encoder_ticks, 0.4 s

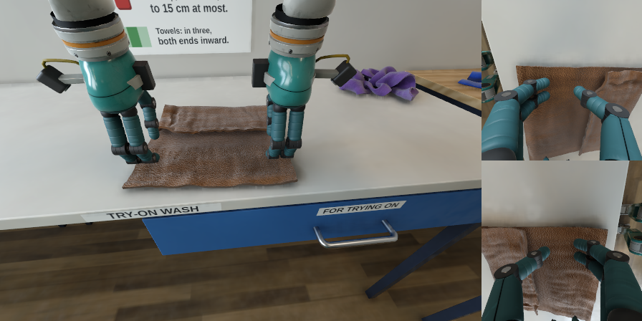R joints 89 45 -90 102 76 -69 -99, 466 -95 865, 18 0 -98, -98 3 -18, 37, tips 0 -27 146, 12 26 146, -12 27 147. L joints 91 49 -94 102 -102 64 75, 476 119 864, 19 0 -98, 98 -4 19, 37, tips 0 27 146, 12 -26 147, -12 -26 147. Torso joints 486. Base. Head -6 40. Camera 193 -8 1053, 76 -8 -64, -10 -100 0
3057,2563,1026,3210,2910,1259,919,37,0,-27,146,12,26,146,-12,27,147,3086,2601,973,3212,882,2780,2898,37,0,27,146,12,-26,147,-12,-26,147,486,0,0,2048,1983,2505

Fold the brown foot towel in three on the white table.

3045,2564,1039,3239,2997,1225,912,36,0,-27,146,12,26,146,-12,26,147,3084,2615,971,3246,979,2806,2874,37,0,27,146,12,-27,147,-12,-26,147,486,0,0,2048,1983,2505
